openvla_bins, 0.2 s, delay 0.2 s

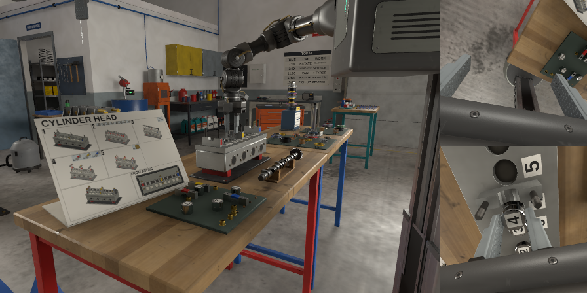R 48 -70 1202, 0 98 21, 86 11 -50, 31. L -261 -225 448, 0 98 21, 28 -20 94, 110. Base. Camera 343, 0 -98 -21

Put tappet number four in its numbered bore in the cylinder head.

129 130 130 128 129 128 0 128 128 128 128 128 128 255 128 128 128
